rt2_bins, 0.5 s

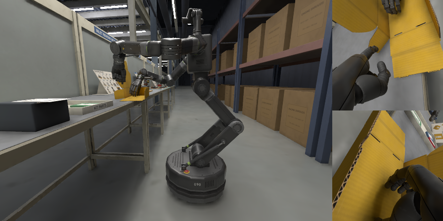R 511 -7 838, 21 0 -98, 6 100 2, 60, tips 14 9 124, 20 82 125, 4 86 125, -13 87 122, -28 89 109. L 482 352 927, -5 10 -99, -49 87 11, 0, tips 31 -84 88, 27 -143 97, 6 -40 64, -10 -38 58, -21 -38 54. Base. Camera 103 1261 938, 12 -98 -18, -99 -11 -2

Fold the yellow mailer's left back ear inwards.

0 129 128 128 128 128 128 91 128 128 128 128 128 128 128 128 128 128 128 128 128 128 128 193 112 75 133 131 124 255 128 128 128 128 128 128 128 128 128 128 128 128 128 128 128 128 128 128
